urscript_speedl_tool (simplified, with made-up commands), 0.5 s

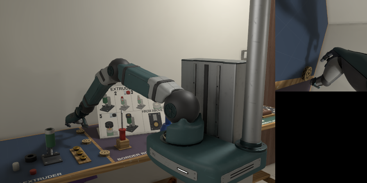R -366 471 1421, 7 68 73, -100 0 9, 44, tips 15 6 124, 16 87 125, 6 44 74. Base. Camera 1328, 0 19 98, 100 2 0

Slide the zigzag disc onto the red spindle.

speedl(in_tool([0.006, -0.008, 0.033, 0.02, -0.01, 0.00]), a=5)
rq_move(141)
set_thumb([0.000, 0.002, 0.000])
set_index([0.000, -0.002, 0.000])
set_middle([0.000, 0.000, 0.000])
set_base([0.000, 0.000, 0.000])
